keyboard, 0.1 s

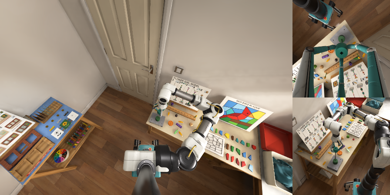R 126 871 339, 1 100 0, 7 0 100, 42, tips 0 -27 198, 25 15 199, -23 14 199. Base. Camera 1155, 0 87 49, 100 0 0

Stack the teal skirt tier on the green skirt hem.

> f2 x15
